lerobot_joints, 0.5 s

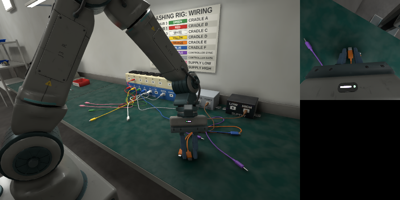R joints 16 27 -11 119 -23 50 135, 378 -238 15, -35 -25 -91, -58 81 0, 23. Torso joints 460. Base. Camera 22 -413 382, 68 61 -40, 64 -77 -9
{"j1.pos": 15.8, "j2.pos": 27.1, "j3.pos": -10.8, "j4.pos": 118.5, "j5.pos": -22.7, "j6.pos": 49.5, "j7.pos": 135.3, "grip.pos": 21, "t1.pos": 460.4, "forward.pos": 0.0, "left.pos": 0.0, "turn_left.pos": 0.0}

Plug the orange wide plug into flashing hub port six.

{"j1.pos": 14.9, "j2.pos": 27.6, "j3.pos": -10.4, "j4.pos": 117.5, "j5.pos": -22.1, "j6.pos": 50.4, "j7.pos": 136.1, "grip.pos": 18, "t1.pos": 460.4, "forward.pos": 0.1, "left.pos": 0.0, "turn_left.pos": 0.0}
